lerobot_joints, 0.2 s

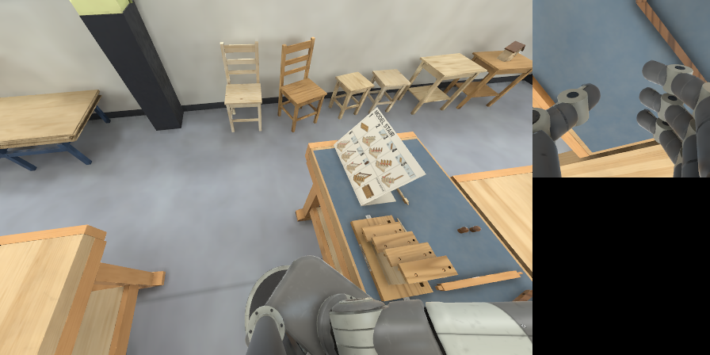R joints 45 49 -18 72 -13 71 -96, 409 -574 189, -12 -7 -99, 95 28 -13, 42, tips 0 -35 176, 30 30 178, 0 30 178, -30 30 178. Torso joints 872. Base. Camera -5 199 868, 42 33 -84, 62 -78 0
{"j1.pos": 44.6, "j2.pos": 49.3, "j3.pos": -18.5, "j4.pos": 72.4, "j5.pos": -12.6, "j6.pos": 70.9, "j7.pos": -96.4, "grip.pos": 27, "thumb_x.pos": 0.0, "thumb_y.pos": -35.0, "thumb_z.pos": 175.7, "index_x.pos": 30.3, "index_y.pos": 29.9, "index_z.pos": 178.0, "middle_x.pos": 0.0, "middle_y.pos": 30.1, "middle_z.pos": 177.9, "ring_x.pos": -30.3, "ring_y.pos": 30.3, "ring_z.pos": 177.9, "t1.pos": 872.3, "forward.pos": 0.0, "left.pos": 0.0, "turn_left.pos": 0.0}

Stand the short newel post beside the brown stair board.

{"j1.pos": 50.3, "j2.pos": 53.1, "j3.pos": -16.2, "j4.pos": 67.0, "j5.pos": -13.0, "j6.pos": 71.7, "j7.pos": -105.3, "grip.pos": 27, "thumb_x.pos": 0.0, "thumb_y.pos": -34.0, "thumb_z.pos": 175.7, "index_x.pos": 30.3, "index_y.pos": 31.9, "index_z.pos": 178.0, "middle_x.pos": 0.0, "middle_y.pos": 31.1, "middle_z.pos": 177.9, "ring_x.pos": -30.3, "ring_y.pos": 31.3, "ring_z.pos": 177.9, "t1.pos": 872.3, "forward.pos": 0.2, "left.pos": 0.0, "turn_left.pos": 0.0}
